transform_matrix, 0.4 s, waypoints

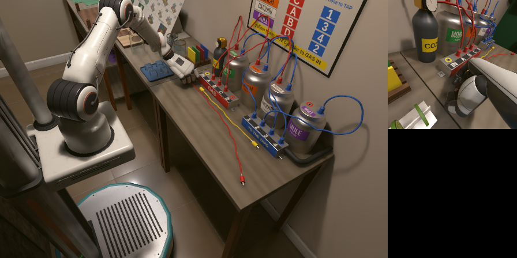R 677 365 3, 30 14 -94, 43 -90 0, 13, tips 24 42 155, 25 91 156, 9 62 105, -14 57 94, -30 55 84. Base. Camera 69 -696 866, 36 59 -72, 87 -50 2
matrix: 0.849 0.435 0.302 0.677 0.411 -0.901 0.143 0.365 0.334 0.002 -0.943 0.003; gripper: 0.013; thumb: 0.024 0.042 0.155; index: 0.025 0.091 0.156; middle: 0.009 0.062 0.105; ring: -0.014 0.057 0.094; little: -0.030 0.055 0.084
base: 0.000 0.000 0.000

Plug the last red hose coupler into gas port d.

matrix: 0.603 0.768 0.218 0.657 0.723 -0.641 0.259 0.359 0.339 0.001 -0.941 0.000; thumb: 0.025 0.042 0.155; index: 0.024 0.091 0.156; ring: -0.014 0.058 0.093; little: -0.030 0.056 0.084
